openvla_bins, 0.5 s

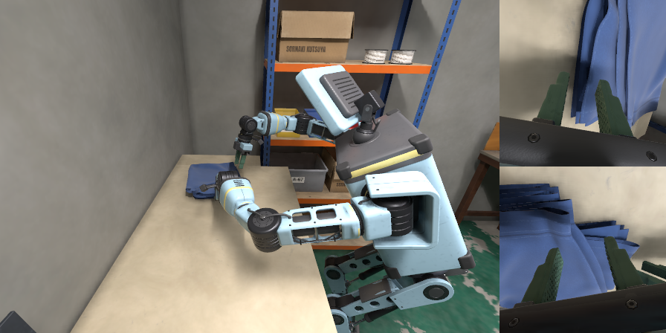R -55 -13 1228, -23 91 34, 42 41 -81, 47. L -153 123 1125, -33 34 88, -2 -93 36, 30. Base. Camera 676, 1 -89 -45

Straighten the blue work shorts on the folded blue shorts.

128 128 128 128 128 128 108 132 133 129 136 132 127 71 128 128 128
